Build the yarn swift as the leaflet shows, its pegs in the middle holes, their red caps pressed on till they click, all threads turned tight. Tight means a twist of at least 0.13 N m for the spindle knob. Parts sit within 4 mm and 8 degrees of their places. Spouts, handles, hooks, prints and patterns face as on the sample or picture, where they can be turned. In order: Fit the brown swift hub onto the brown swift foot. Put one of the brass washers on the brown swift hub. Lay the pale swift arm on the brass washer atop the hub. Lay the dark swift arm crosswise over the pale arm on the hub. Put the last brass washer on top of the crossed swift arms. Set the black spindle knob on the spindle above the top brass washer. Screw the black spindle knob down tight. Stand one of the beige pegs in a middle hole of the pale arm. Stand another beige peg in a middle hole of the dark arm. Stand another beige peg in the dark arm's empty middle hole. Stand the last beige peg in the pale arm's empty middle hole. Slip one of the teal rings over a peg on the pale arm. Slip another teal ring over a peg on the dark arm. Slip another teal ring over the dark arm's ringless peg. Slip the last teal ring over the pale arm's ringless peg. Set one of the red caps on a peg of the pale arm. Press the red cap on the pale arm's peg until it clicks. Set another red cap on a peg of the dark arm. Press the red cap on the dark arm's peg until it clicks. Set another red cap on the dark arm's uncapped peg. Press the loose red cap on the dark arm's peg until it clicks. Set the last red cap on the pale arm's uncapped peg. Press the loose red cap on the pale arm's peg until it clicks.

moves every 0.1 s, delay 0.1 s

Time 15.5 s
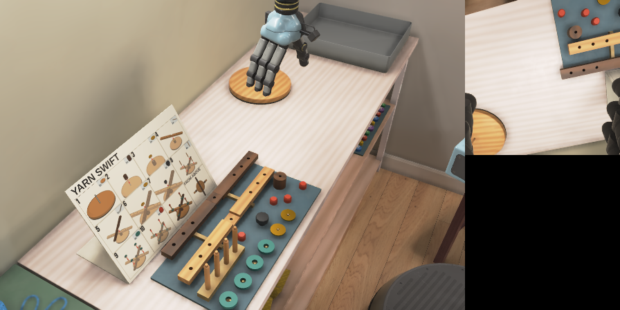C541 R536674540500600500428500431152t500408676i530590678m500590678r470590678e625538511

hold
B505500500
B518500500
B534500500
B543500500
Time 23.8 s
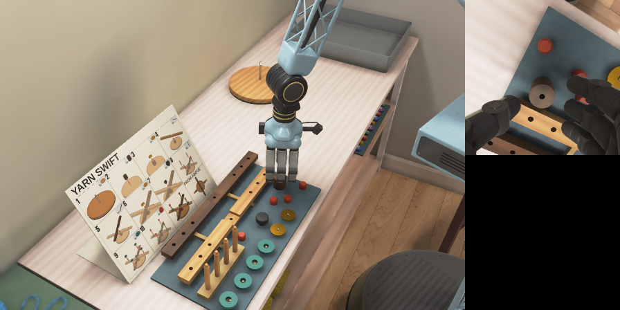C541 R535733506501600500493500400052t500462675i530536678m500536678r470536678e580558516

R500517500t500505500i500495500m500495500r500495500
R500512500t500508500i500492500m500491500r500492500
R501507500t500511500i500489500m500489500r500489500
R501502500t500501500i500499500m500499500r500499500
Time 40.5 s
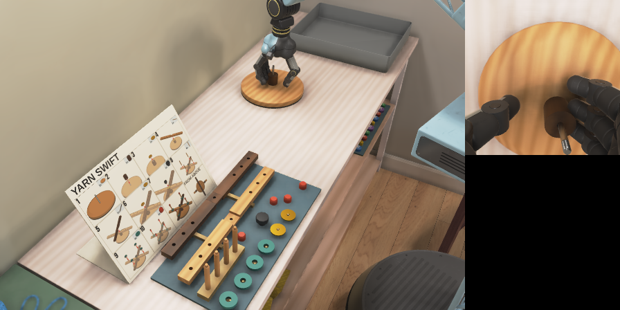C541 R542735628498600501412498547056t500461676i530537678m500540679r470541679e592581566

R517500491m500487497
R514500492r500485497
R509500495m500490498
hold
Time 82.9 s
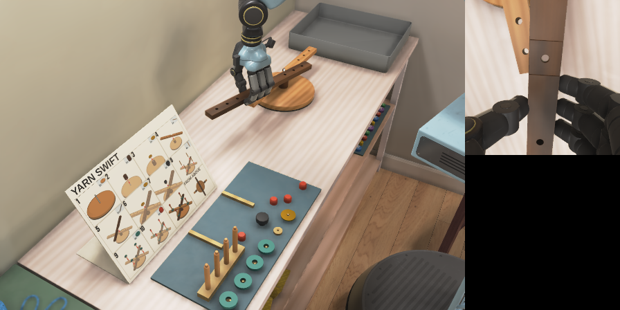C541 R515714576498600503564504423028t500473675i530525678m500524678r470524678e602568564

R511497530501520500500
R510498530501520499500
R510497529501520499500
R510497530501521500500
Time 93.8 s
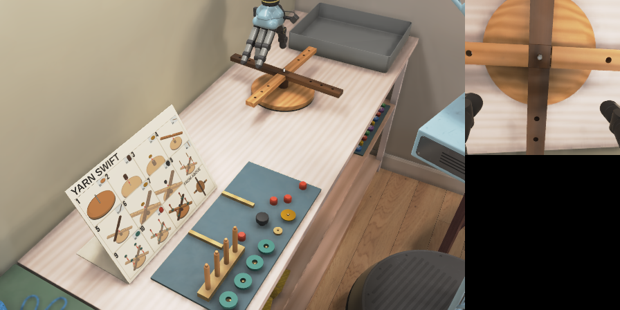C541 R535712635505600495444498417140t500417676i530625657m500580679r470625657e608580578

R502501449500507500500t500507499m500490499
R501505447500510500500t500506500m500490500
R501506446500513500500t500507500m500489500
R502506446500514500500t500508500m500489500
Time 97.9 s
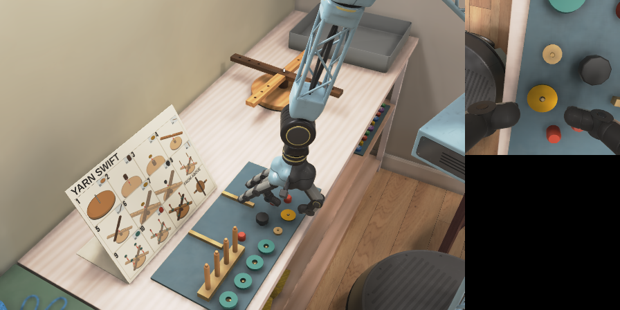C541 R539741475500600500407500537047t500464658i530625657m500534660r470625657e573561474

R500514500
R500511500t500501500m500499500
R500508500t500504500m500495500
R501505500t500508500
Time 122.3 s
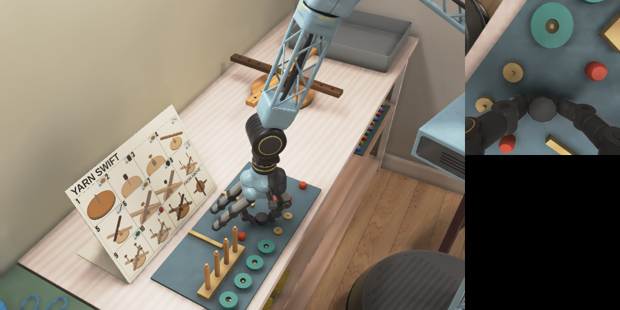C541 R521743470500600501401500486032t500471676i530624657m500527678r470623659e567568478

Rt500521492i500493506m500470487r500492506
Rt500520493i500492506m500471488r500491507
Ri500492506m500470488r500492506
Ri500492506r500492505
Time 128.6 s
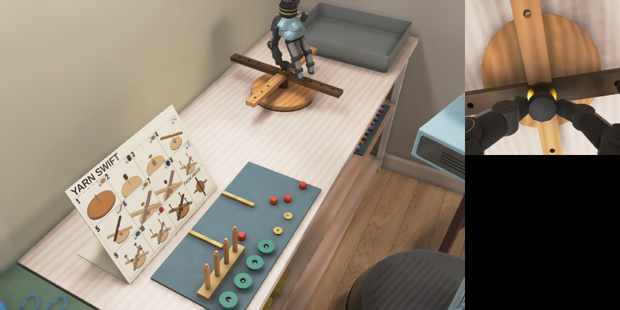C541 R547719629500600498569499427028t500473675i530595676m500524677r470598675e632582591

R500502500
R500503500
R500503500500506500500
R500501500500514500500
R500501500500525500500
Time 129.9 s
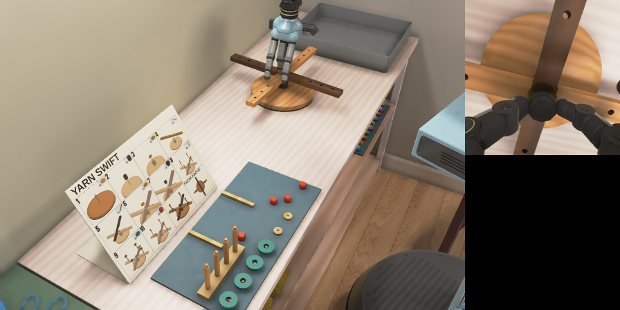C541 R547720629498600499455498411028t500473675i530595676m500524677r470598675e620574581

R500501501500550500500
R500501500500549500500
R500502500500549500500
R500502501499550500500
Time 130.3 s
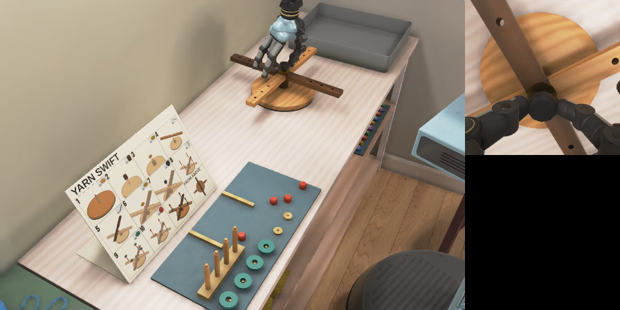C541 R547720629498600501406498465028t500473675i530595676m500524677r470598675e612571574

R500502500499551500500
R500502500500551499500
R500502500500551499500
R500502500500552500500
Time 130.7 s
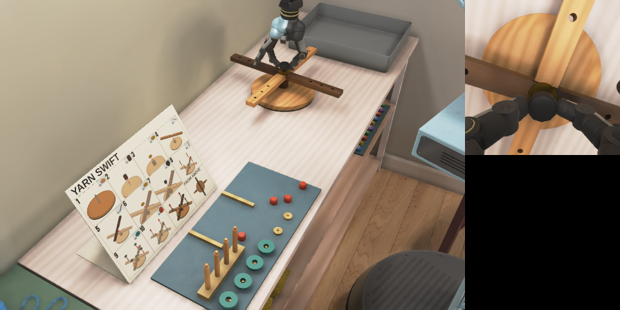C541 R547720629499600501408498539028t500473675i530595676m500524677r470598675e603570567

R500502501500552500500
R501502501500552499500
R501502500500551499500
R501502500500550500500
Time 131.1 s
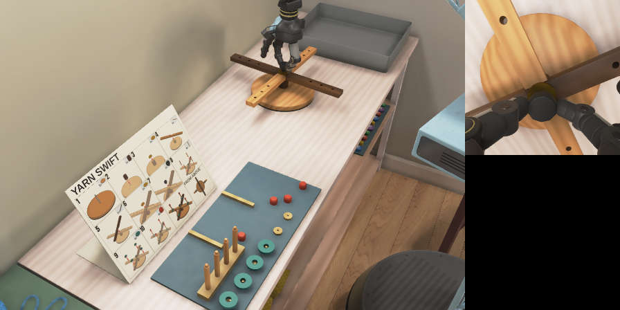C541 R547720629500600502461498592028t500473675i530595676m500524677r470598675e594571559

R501502501500550500500
R501502501499550500500
R501502500499549500500
R501502500500549499500
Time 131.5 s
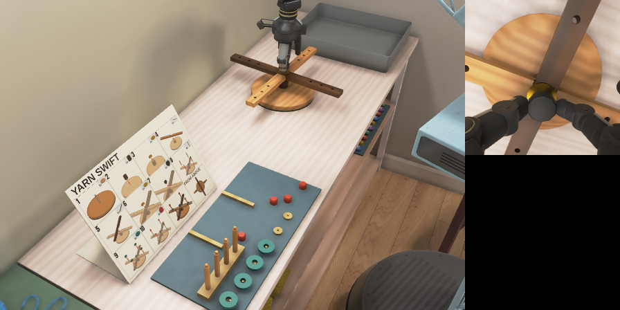C541 R547720629501600501535499594028t500473675i530595676m500524677r470598675e586573553

R500502500500550499500
R500503500500550499500
R501502500499549500500
R501502501500548500500
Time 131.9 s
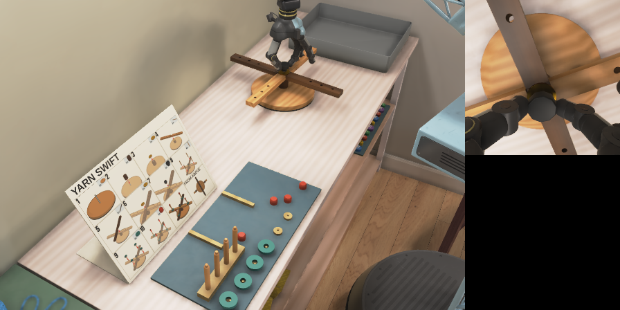C541 R547720629502600500589499545028t500473675i530595676m500524677r470598675e578577546

R501503501500548500500
R501503500500548500500
R501503501499547500500e484515488
R501503501499546500500
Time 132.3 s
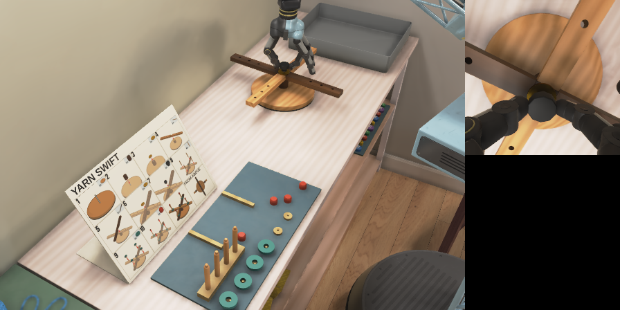C541 R547720629501600499597499475028t500473675i530595676m500524677r470598675e572581541

R501503501500542499500
R501503500500536499500t500513496m500481493
R501503501500527500500t500503499m500495499
R501503501500517500500t500499500m500500501
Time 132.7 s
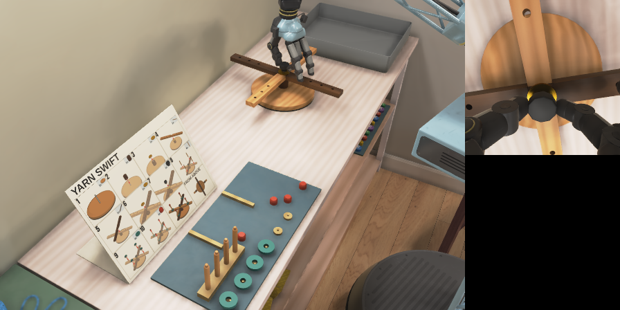C541 R547720629500600498564499423028t500473675i530595676m500524677r470598675e567586536

R501503500499508500500m500499500
Rt500499500m500499500
R501502500t500498500m500500499
Rt500496500m500502499
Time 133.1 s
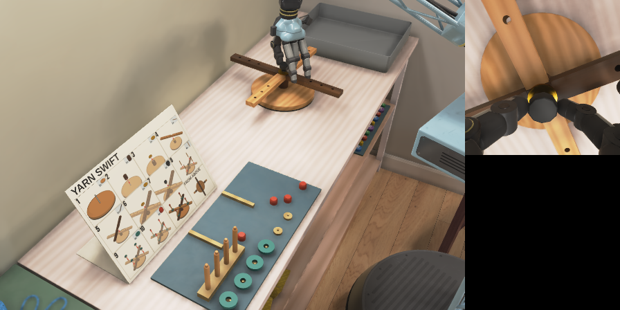C541 R547720629499600498551498414032t500472675i530595676m500527678r470598675e566588536

Rt500495500m500503499
R500501500500497500500m500503500
R500500500500491500500t500498500i500507497r500506497
R500500500500482500500i500517491m500502501r500515491
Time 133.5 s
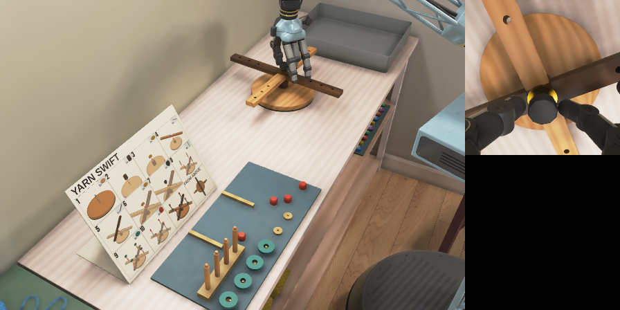C541 R547721629500600498552498415039t500467675i530595676m500529677r470598675e566588536

R501500499500473500500i500519489m500502501r500520487
R501500500501464500500t500499501i500515490r500518487
R500499500501457500500i500512491
R500499500500454500500i500511491m500501500r500507494
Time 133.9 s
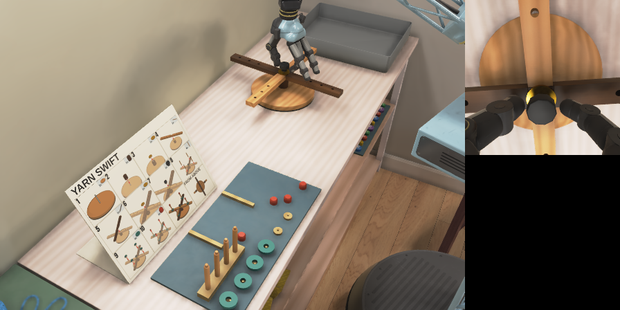C541 R547721629501600498580499441042t500466675i530613667m500531678r470617664e569585538

R500500500500453500500r500504496e512491511
R500500500500452500500r500503497
R500499500500452500500i500502498
R501499500500452500500
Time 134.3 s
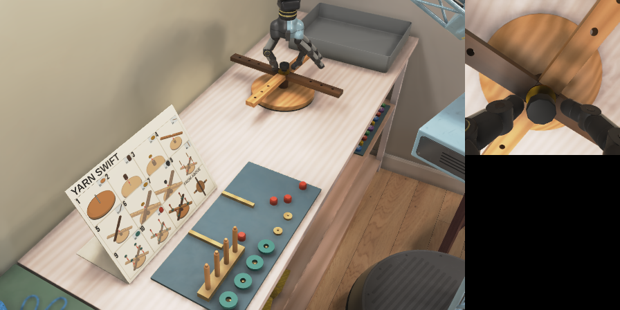C541 R547721629502600499600498507043t500466676i530623658m500532678r470623658e574580543

R500500500500452501500i500501499
R500500499500451500500
R500500500500450500500
R500499500500450500500
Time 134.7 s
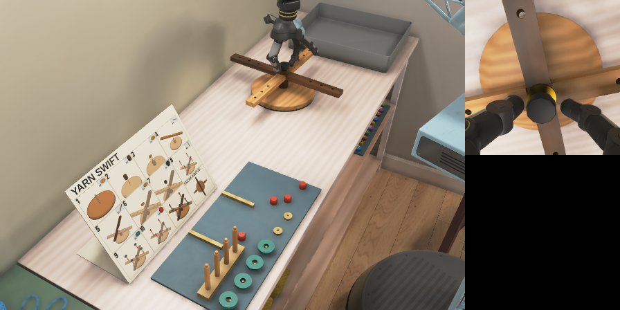C541 R547721629502600500570498572043t500466676i530624657m500532678r470624657e581576549

R501500500500451501500
R500499500500451501500
R500499501500450500500
R500500500500450500500
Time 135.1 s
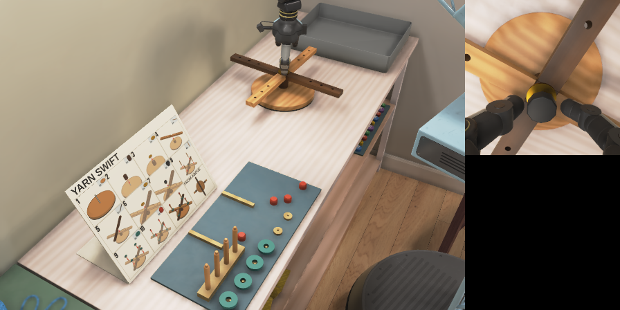C541 R547721629501600502502498600043t500466676i530624657m500532678r470624657e589572555

R500500500500450500500
R500499500500450500500
R500499500500451500500e518498515
R500500500500451500500
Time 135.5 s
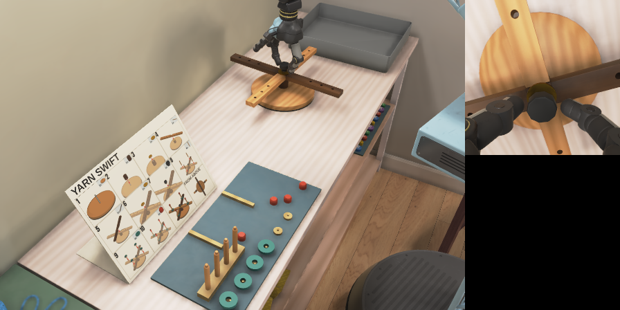C541 R547721629500600502433498574043t500466676i530624657m500532678r470624657e598570562

R500500500500450500500
R501500500500450500500
R501500500500450500500
R500500500500451501500
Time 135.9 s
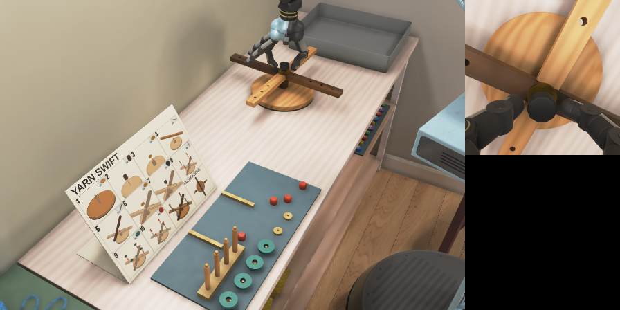C541 R547721629499600502400499509043t500466676i530624657m500532678r470624657e606570569

R500500500499451500500
R500500500500450500500
R500500500500450500500
R500500500500450500500
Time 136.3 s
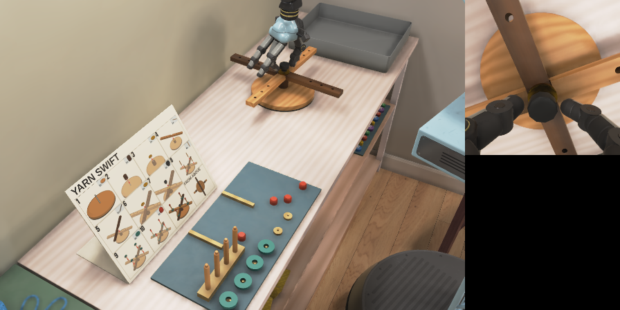C541 R547721629498600500421499439043t500466676i530624657m500532678r470624657e615572577

R500500501500451501500
R500500500500451501500
R500500500500452500500
R500500500500456500500
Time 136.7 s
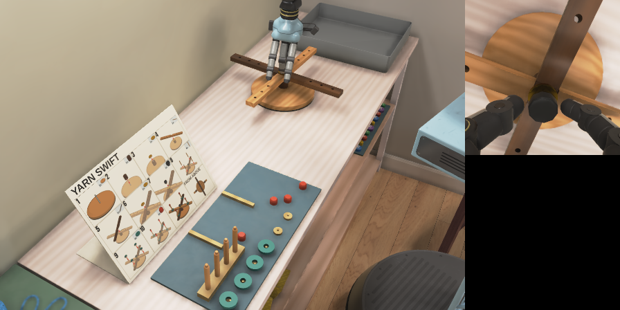C541 R547721629498600499483499401043t500466676i530624657m500532678r470624657e623576584

R500500500500461500500t500501499
R500500499500469500500t500505499m500497500
R500499499500478500500t500508500m500493500
R500500499500487500500t500510500m500490500
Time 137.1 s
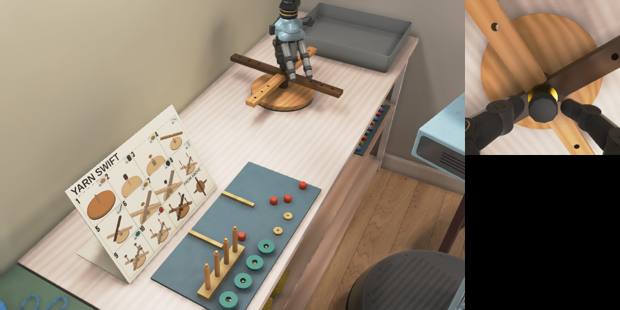C541 R547721629500600498541499409042t500467676i530624657m500532678r470624657e629580589

Rt500503499i500499501m500495499r500499501
Rt500509497i500495504m500486495r500496504
Rt500516494i500493506m500475490r500493506
Rt500520493i500492506m500471488r500492506
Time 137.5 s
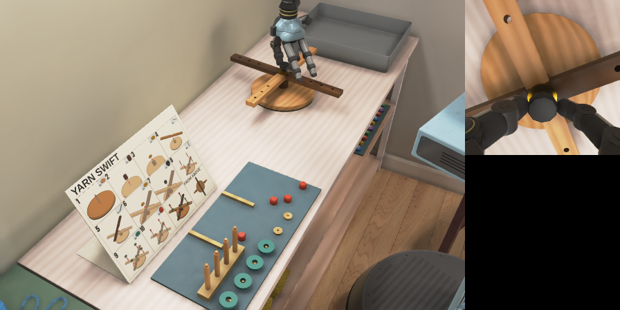C541 R547721629500600498551498414031t500472676i530623658m500526678r470624658e630581590

R500500500500504500500i500492506r500492506
R500500500500510500500t500520493i500492506m500470488r500492506
R500500500500520500500i500492505r500492505
R500500500500529500500i500492505r500492505
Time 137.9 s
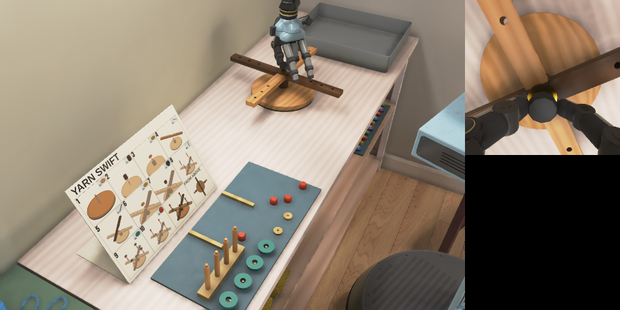C541 R547721629500600498545499411028t500473675i530614666m500525677r470614665e629581590

R500500500500537500500i500492505r500492505
R500500500500544500500i500492505r500492505
R500500500500548500500i500492505r500492505
R500500500499549500500i500492504r500492504
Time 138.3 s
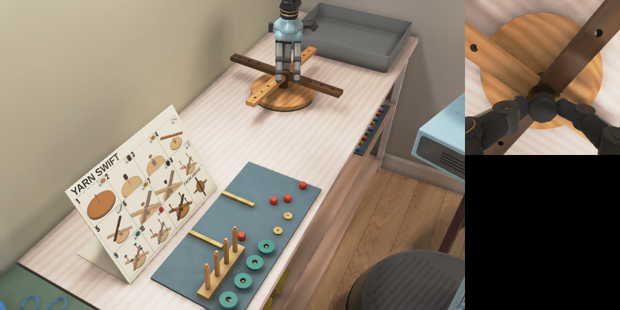C541 R547721629499600499493499400028t500474675i530604672m500525677r470604672e624577585

R500500500499549500500
R500500500500550500500
R500500500500550499500i500497501r500497501
R500500500500550499500
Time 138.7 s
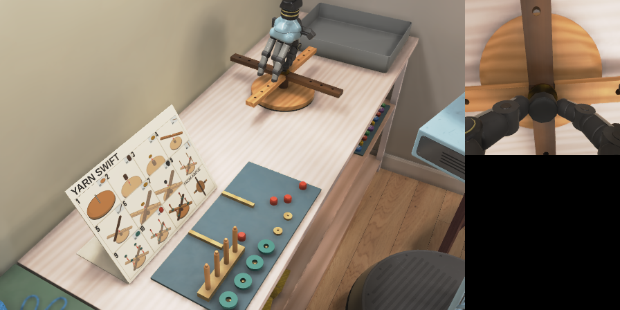C541 R547721629498600500428498431028t500474675i530596675m500525677r470597675e617573579

R500500500500550500500
R500500501500550500500
R500501501500550500500
R500501501500550500500
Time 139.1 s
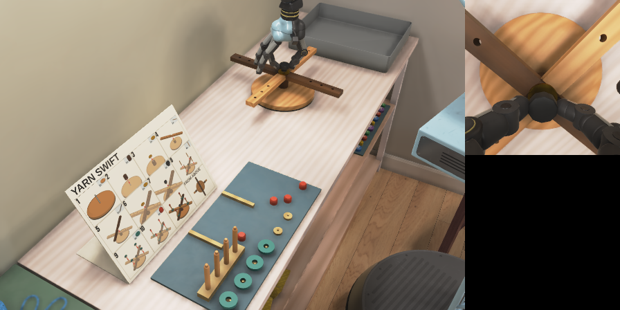C541 R547721629498600501400498499028t500474675i530594676m500525677r470594676e608571571

R500501501500550500500
R500501501500550500500
R500501501500550499500
R500501501500550499500
